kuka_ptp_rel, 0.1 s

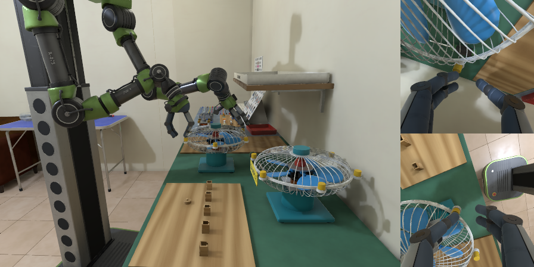R joints -32 -1 117 -23 -82 -146, 454 -39 167, 1 0 -100, -100 10 -1, 29, tips 0 -23 145, 12 23 147, -12 23 146. L joints -16 23 80 -42 -100 -47, 683 156 169, 55 7 -83, -37 91 -17, 30, tips 0 24 146, 12 -23 146, -12 -23 147. Torso joints 713. Base. Camera 764 -911 407, -24 94 -25, 97 24 -3

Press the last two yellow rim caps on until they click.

R: PTP_REL {A1 0.06, A2 -0.10, A3 -0.66, A4 0.01, A5 0.67, A6 0.24}
R: GRIP(30.1)
L: PTP_REL {A1 0.02, A2 0.05, A3 -0.86, A4 0.10, A5 0.66, A6 0.57}
L: GRIP(30.9)
